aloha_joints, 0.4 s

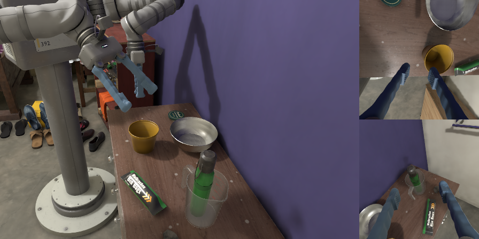R joints 100 35 -88 97 -146 76 -139, 726 -101 371, 79 17 -59, 18 -98 -5, 87. L joints 109 42 -108 124 -117 83 -64, 471 124 200, 23 -11 -97, 81 -53 25, 42. Camera 1138 -456 673, -51 66 -56, 75 66 9
[1.906, 0.735, -1.881, 2.162, -2.045, 1.449, -1.125, 0.34, 1.746, 0.604, -1.528, 1.696, -2.553, 1.330, -2.431, 0.70]

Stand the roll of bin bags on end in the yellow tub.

[1.942, 0.764, -1.870, 2.194, -2.015, 1.480, -1.145, 0.34, 1.677, 0.529, -1.624, 1.658, -2.618, 1.421, -2.305, 0.70]
